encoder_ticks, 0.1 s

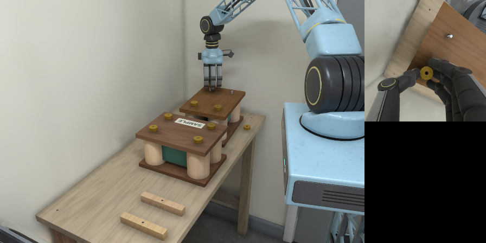R joints 76 57 30 78 -31 55 -144, 473 -673 184, -2 3 -100, -26 97 3, 24, tips 0 -22 176, 30 16 176, 0 26 179, -30 15 177. Torso joints 624. Base. Camera 245 782 754, 22 -86 -47, -97 -24 -3
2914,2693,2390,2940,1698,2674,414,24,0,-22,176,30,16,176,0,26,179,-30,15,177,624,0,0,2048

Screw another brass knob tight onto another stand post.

2914,2697,2389,2935,1698,2676,411,10,0,-13,173,30,16,176,0,14,176,-30,14,177,624,0,0,2048
